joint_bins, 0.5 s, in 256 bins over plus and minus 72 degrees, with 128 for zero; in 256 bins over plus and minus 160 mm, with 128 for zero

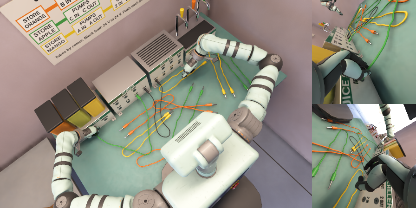R joints 43 86 -28 106 144 -83 -42, 444 -303 148, 12 1 -99, 1 100 1, 13, tips 15 22 91, 14 57 92, 5 37 62. L joints 74 69 -75 79 147 -65 -67, 556 269 48, 16 -1 -99, 1 100 -1, 3, tips 15 -31 104, 18 -45 105, 3 -49 106. Torso joints 212. Base. Camera 54 115 1104, 36 -17 -92, -64 -76 -10

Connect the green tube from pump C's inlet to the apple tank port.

127 129 129 129 128 129 128 41 128 128 128 128 128 128 128 128 128 129 131 128 132 127 128 131 74 125 150 135 129 112 132 128 119 131 128 128 128 128
